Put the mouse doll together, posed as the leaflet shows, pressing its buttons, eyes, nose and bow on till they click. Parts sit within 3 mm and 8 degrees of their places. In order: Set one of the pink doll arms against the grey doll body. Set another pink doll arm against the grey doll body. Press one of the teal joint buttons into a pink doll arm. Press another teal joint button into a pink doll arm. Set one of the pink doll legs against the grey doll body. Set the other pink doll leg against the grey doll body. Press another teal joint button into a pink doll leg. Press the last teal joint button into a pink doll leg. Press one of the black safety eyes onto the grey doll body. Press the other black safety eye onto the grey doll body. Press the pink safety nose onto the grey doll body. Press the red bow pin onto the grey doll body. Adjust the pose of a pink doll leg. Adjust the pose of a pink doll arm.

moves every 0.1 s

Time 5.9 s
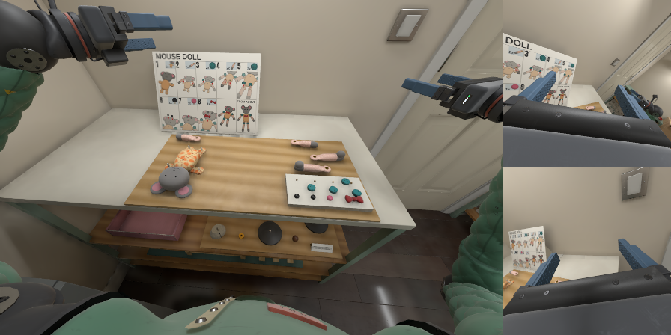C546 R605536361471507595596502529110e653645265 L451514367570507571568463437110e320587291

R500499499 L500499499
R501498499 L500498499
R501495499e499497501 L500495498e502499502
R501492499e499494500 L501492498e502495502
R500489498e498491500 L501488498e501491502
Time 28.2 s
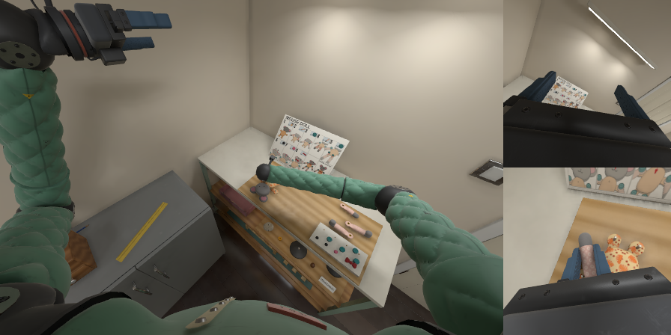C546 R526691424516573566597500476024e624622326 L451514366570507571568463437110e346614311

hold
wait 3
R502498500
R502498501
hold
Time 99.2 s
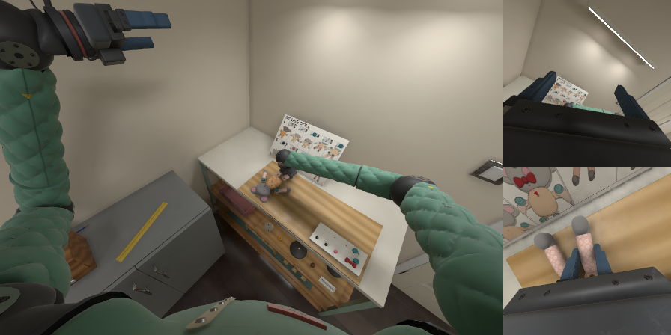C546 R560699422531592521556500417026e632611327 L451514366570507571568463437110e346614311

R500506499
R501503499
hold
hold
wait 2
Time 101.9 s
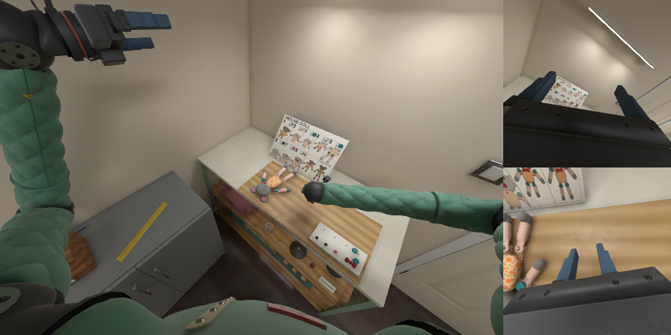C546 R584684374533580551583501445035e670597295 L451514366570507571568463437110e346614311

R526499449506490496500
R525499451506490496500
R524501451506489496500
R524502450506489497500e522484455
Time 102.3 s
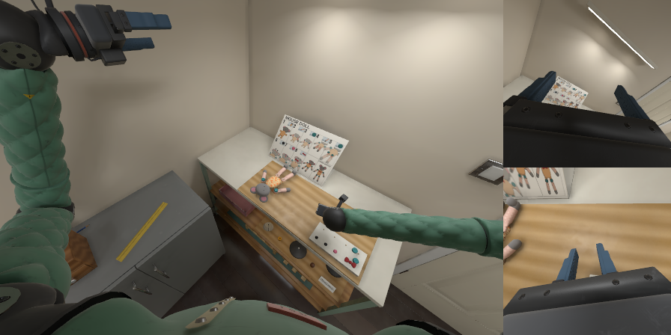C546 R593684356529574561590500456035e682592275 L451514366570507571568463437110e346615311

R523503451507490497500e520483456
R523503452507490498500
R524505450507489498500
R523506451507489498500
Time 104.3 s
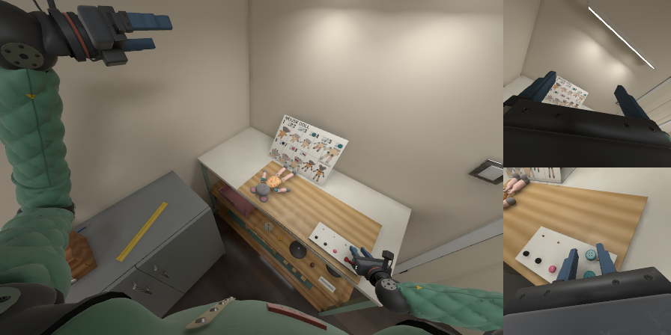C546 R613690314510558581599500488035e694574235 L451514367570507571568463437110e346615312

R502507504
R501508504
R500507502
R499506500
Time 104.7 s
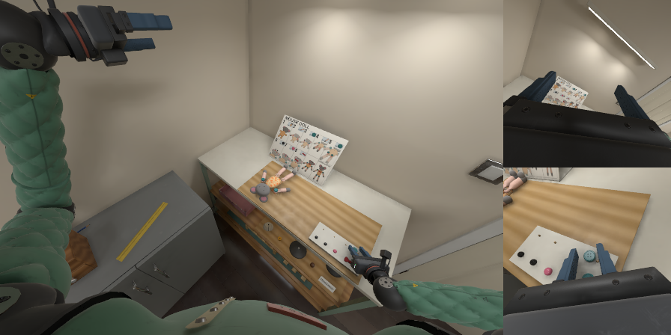C546 R614694316510558581599500488035e694576237 L451514367570507571568463437110e346615312

R499505499
R499503498
hold
hold
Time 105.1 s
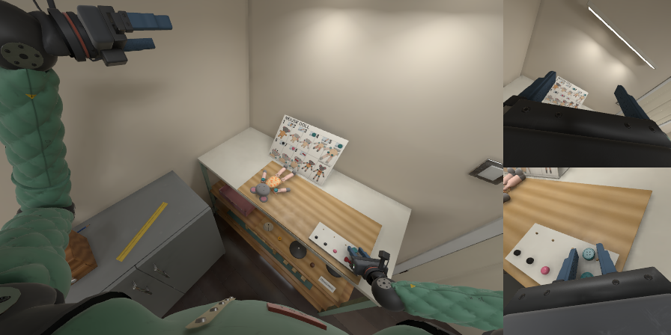C546 R614696315510558581599500488035e693578238 L451514367570507571568463437110e346615312

R500499500500499500465
hold
hold
hold
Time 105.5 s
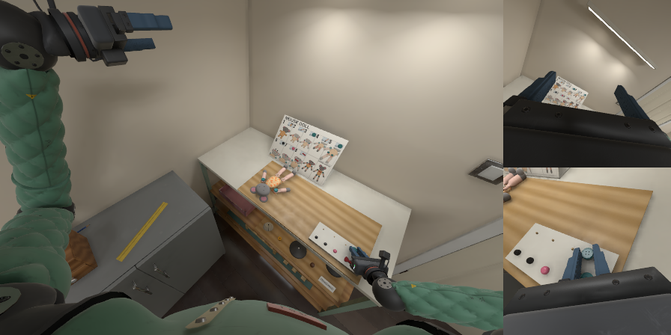C546 R614696316509558581599500488022e694577237 L451514367570507571568463437110e346615312

R499499499
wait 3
R499496499
R498492500
R495486506
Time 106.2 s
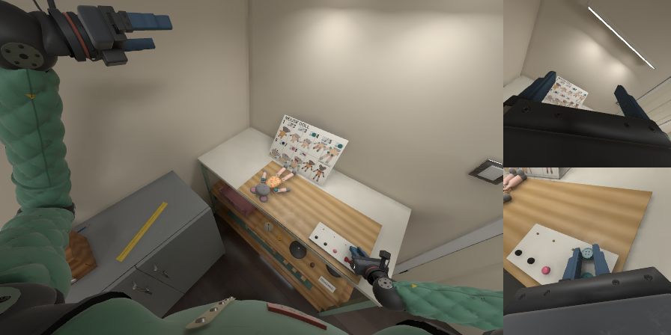C546 R614694316509558581599500488021e694577237 L451514367570507571568463437110e346615312

R490483513
R483482523e498504517
R477483531
R472485539
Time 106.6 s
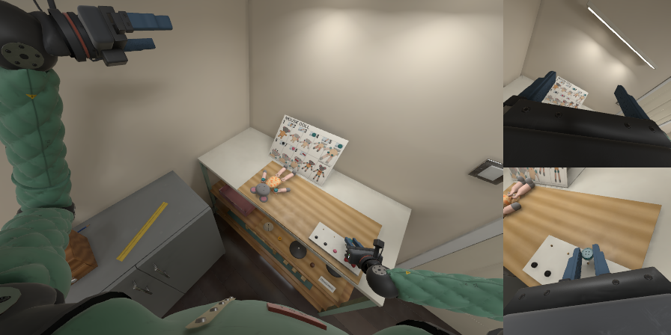C546 R608688325509558581599500488021e693578242 L451514367570507572568463437110e346615312

R470489542
R469491542
R469492542e486521544
R469494542e484520546
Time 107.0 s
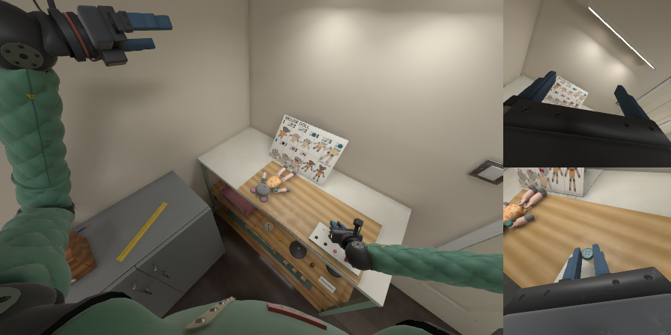C546 R597685340509558581599500488021e689586257 L451514367570507571568463437110e346615312

R469495544e481520547
R469496544e480519545
R469497543e478518544
R469498543e477516544
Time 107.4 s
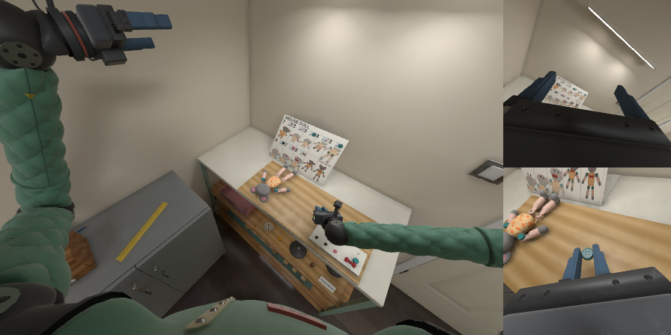C546 R583683361510558581599500488021e681594275 L451514367570507571568463437110e346615311

R469498543e475515544
R469499543e473514544
R470500542
R469500544
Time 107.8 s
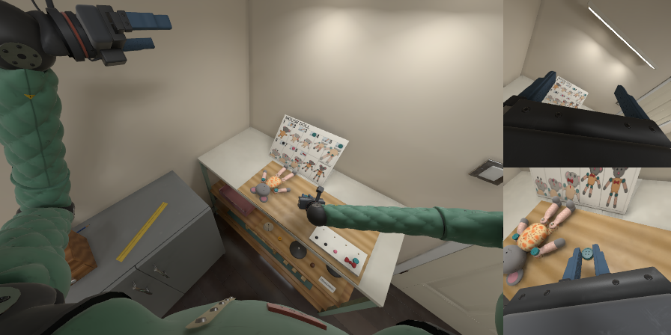C546 R572684377510558581599500488021e671600291 L451514366570507572568463437110e346615311

R469501544
R470501542
R470502543
R471503542e466508536
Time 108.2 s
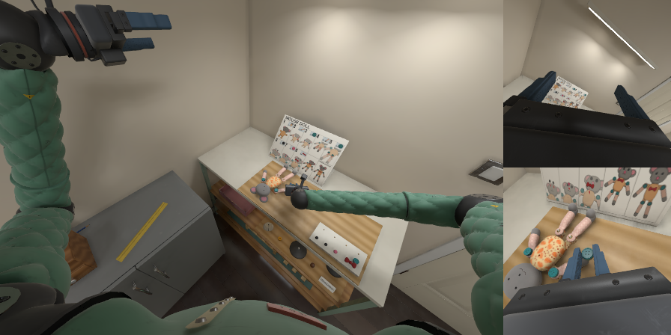C546 R557685398510558581599500488021e658605306 L451514366570507572568463437110e346615311

R471504541e465507535
R473504538e466507531
R477505532e469508525
R484503523e477506518
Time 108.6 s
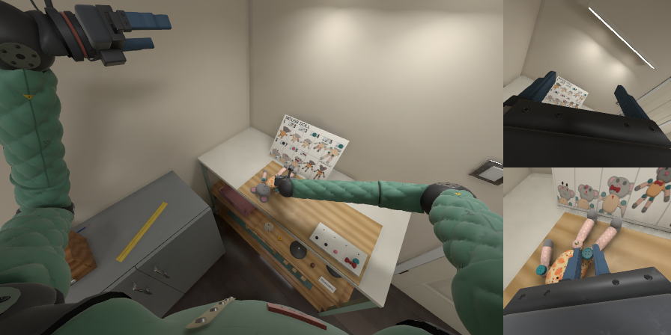C546 R546688414510558581599500488021e646607318 L451514366570507572568463437110e346615311

R491502512e485504511
R497500505
hold
hold
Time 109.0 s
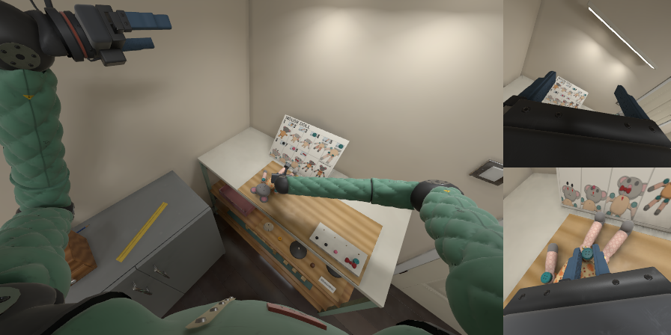C546 R544689418510558581599500488021e642608321 L451514366570507571568463437110e346614311

hold
hold
hold
R501499499
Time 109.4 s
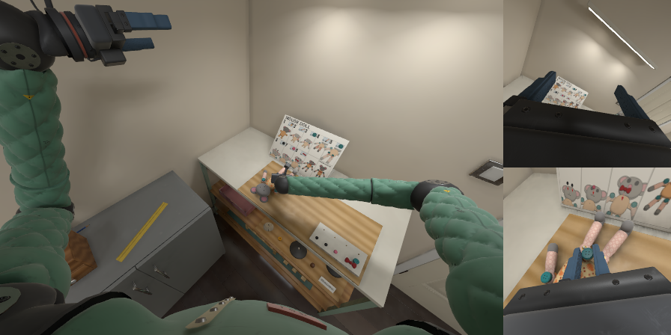C546 R544689418510558581599500488021e642608321 L451514366570507571568463437110e346615311

R502499499
hold
hold
hold
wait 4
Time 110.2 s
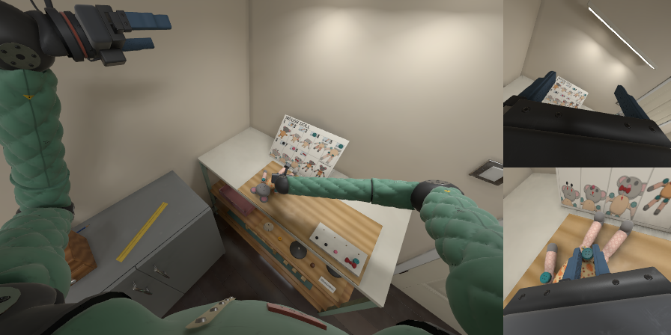C546 R544689418510558581599500488021e643608320 L451514366570507571568463437110e346615311

R499500507
R497502515
R496504517
R497505513500500501500
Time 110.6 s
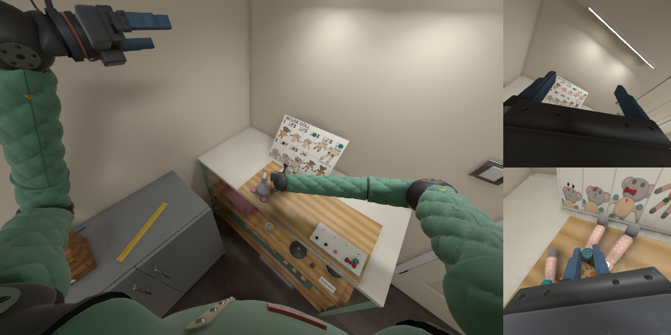C546 R543690423510558581599500488021e639609323 L451514366570507571568463437110e346615311

R499505507
R500505502
R501505499
R501505499
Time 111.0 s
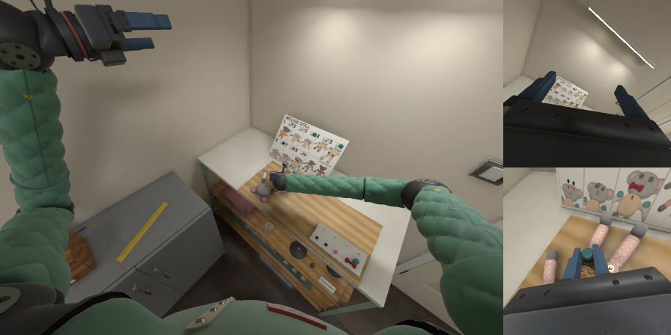C546 R542693425509558581599501488021e638610323 L451514366570507571568463437110e346614311

R500506499
R500507499
R500508499
R500508499499500500500
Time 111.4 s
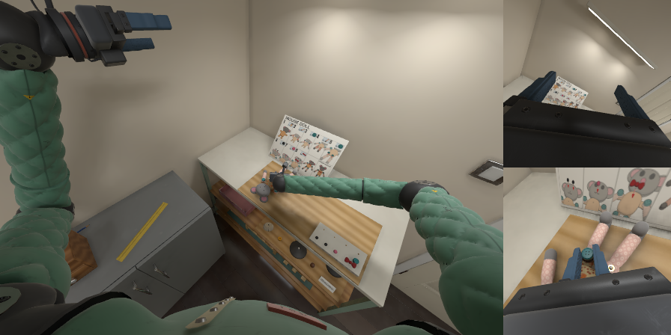C546 R542695426509557582599501488021e637612324 L451514366570507571568463437110e346615311

R501500498
R501496498
R501494498
R500492498
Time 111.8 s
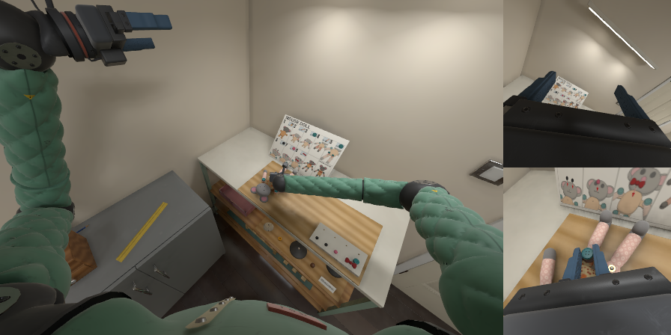C546 R542695425510557581599500488021e637611323 L451514366570507571568463437110e346614310

R500494498
hold
hold
hold
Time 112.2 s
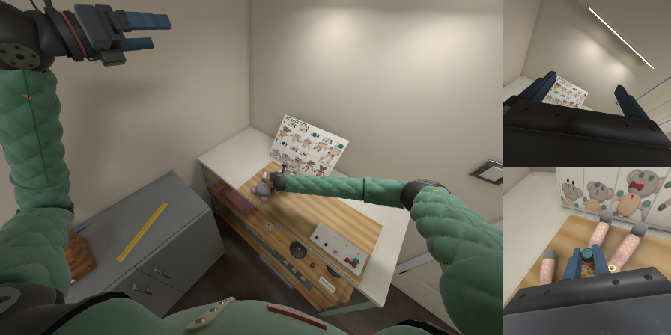C546 R542694425510557581599500488021e638611323 L451514366570507571568463437110e346614311

hold
R501500499
R501502499500500500516
R500502499
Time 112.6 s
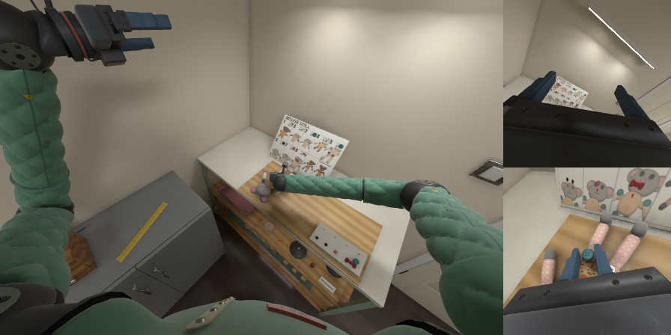C546 R542694425510557581599500488037e637611323 L451514366570507571568463437110e346614311

hold
hold
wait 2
R501496498
R502492497
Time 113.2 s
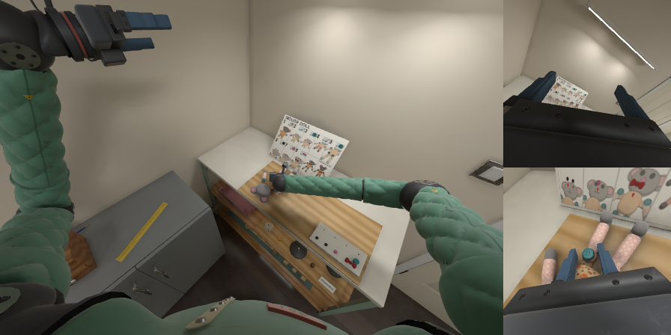C546 R542694425510557581599500488037e637611323 L451514366570507571568463437110e346614311

R505487492500502500500
R510484484500503500497e508493498
R516484473500505500500
R522486464500506500500
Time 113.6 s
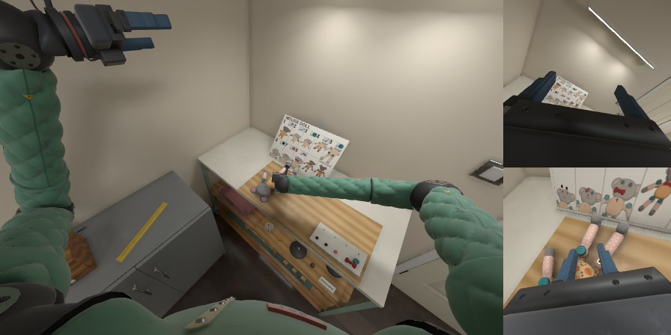C546 R547688417514558580598500483037e642608320 L451514366570507571568463437110e346614311

R525490456499508500500
R527491453499508500500
R527494452499508500500
R528496452500509500500e520500478
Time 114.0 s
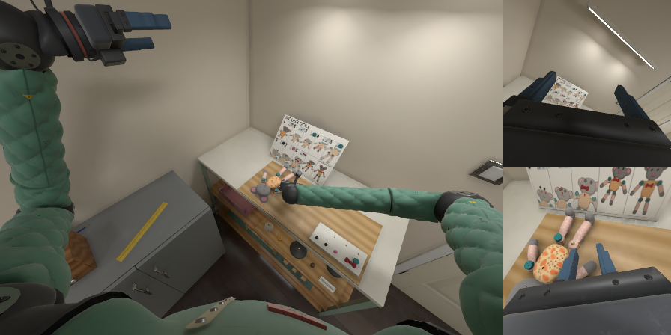C546 R556685400521559578596501473034e653608310 L451514366570507571568463437110e346615311

R527497453500509500500
R527498451499509500500
R528499451499508500500
R528499451500508500500
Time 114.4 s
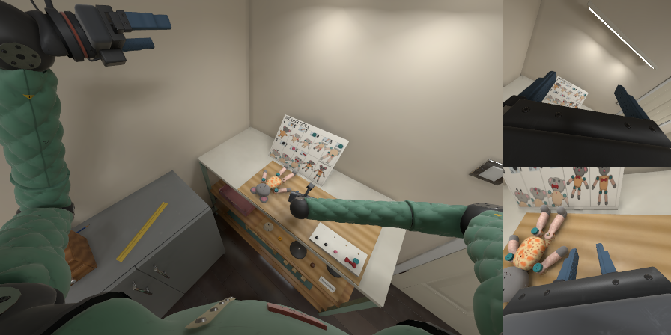C546 R569684378531559574592501461034e662608299 L451514366570507571568463437110e346615311

R528500451500509500500
R528500451499509500500e516498476
R527500453499508500500e515496477
R527501451499508500500e515497474
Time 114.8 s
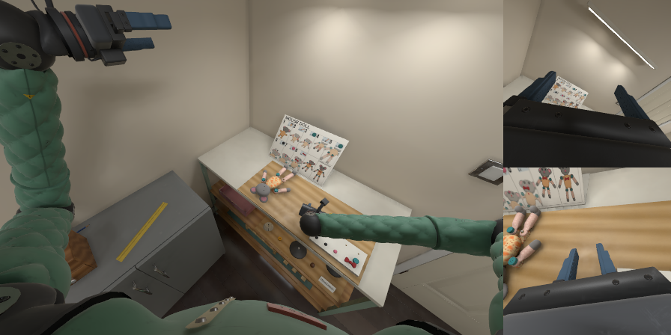C546 R580684358540560569586501450034e670607288 L451514366570507571568463437110e346615311

R526502452500508500500e514498474
R527502451500509500500
R527502451499509500500
R527503450499508500500
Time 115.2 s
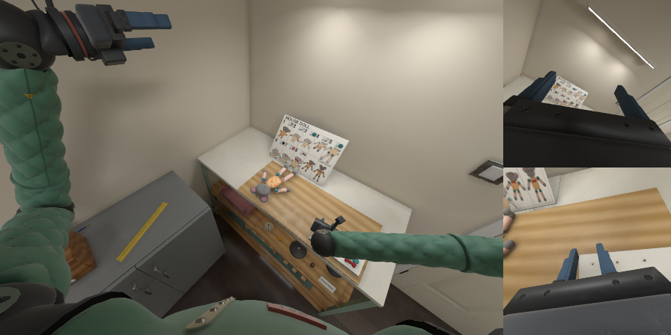C546 R591685338548561563580501440034e677605275 L451514366570507571568463437110e346615311

R527504451500508500500
R526504452500508500500
R526505451499509500500e511491476
R525505453499508500500
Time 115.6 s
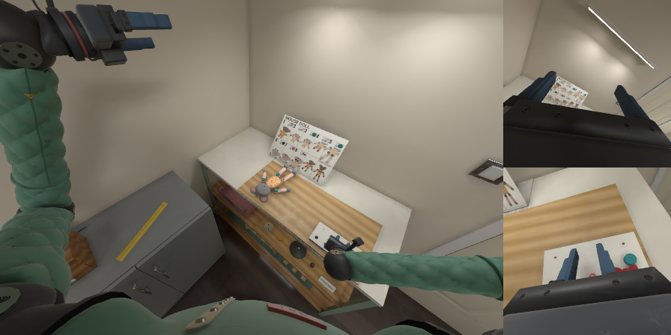C546 R602688318554561557572501431034e682602262 L451514367570507571568463437110e346615312

R523506457499507499500
R520506461499507500500
R514504473500505500500
R509502483500503500500
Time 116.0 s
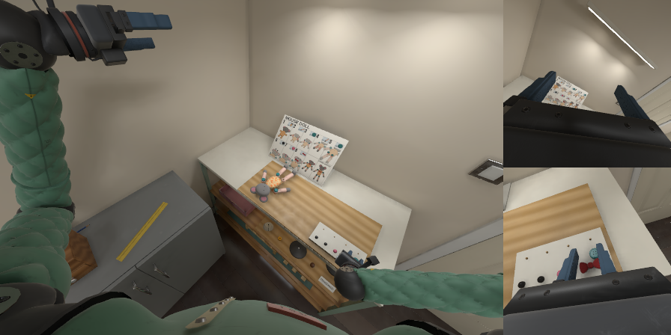C546 R609690305559562553566501425034e686598253 L451514367570507571568463437110e346615312

R503501492
hold
R500499499
hold
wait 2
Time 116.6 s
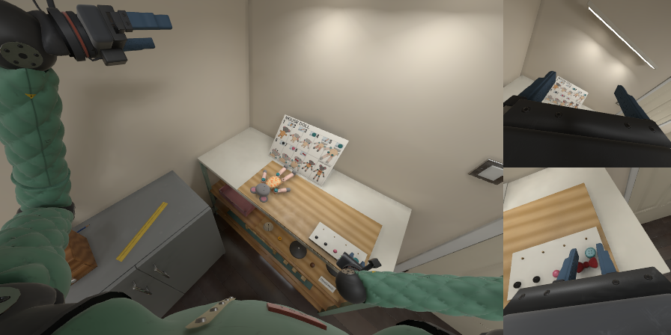C546 R610690303559562552566500425034e686598252 L451514367570507571568463437110e346615312

R499498499
hold
R499499500
hold
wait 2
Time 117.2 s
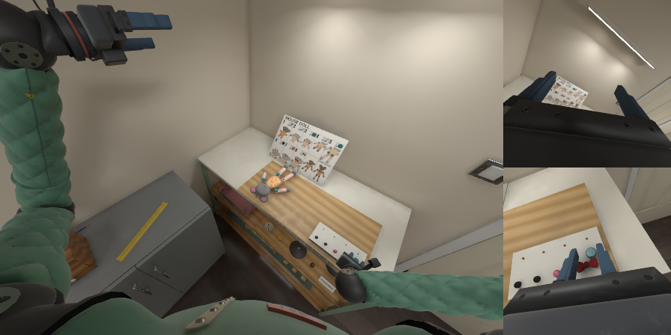C546 R610690304559562552566500425034e686598252 L451514367570507571568463437110e346615312

R504503500
R508507502
R508508502
R503507501
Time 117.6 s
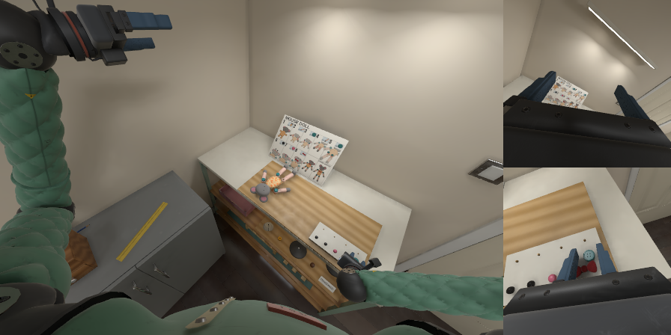C546 R612693305559562552566500425034e686598252 L451514367570507571568463437110e346615312

R501506499
R500505499
hold
R499500499
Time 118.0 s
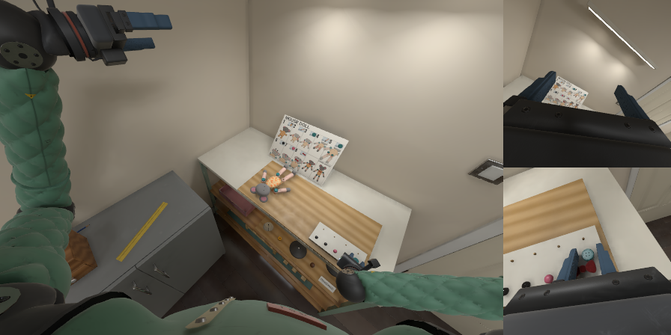C546 R612695305559562552566500425034e686599252 L451514367570507571568463437110e346615312

R499499499500500500466
hold
hold
hold
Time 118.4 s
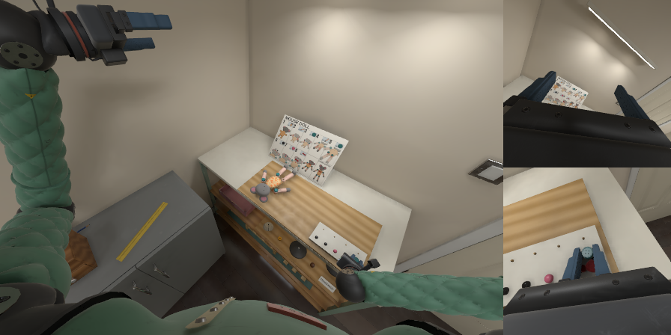C546 R612695305559562552566500425021e686599252 L451514367570507571568463437110e346615312

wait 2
R500496499
R499492500
R497486504
R494481509
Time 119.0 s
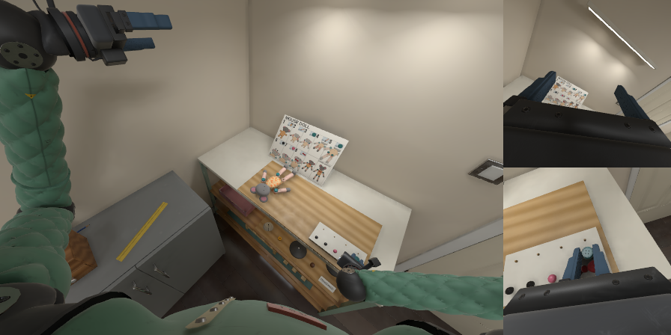C546 R612693305559562552566500425021e686598252 L451514367570507571568463437110e346615312

R488478518500499499500e497499516
R482479527500498499500
R476482537500498500500
R474486542501498500500
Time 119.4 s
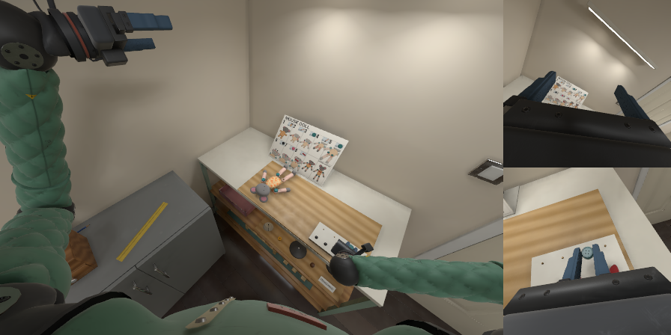C546 R605685316558562553567500426021e684599260 L451514367570507571568463437110e346615312

R472489545501497500500
R472492545500497500500
R471494545500497500500e480513540
R471495545501497500500
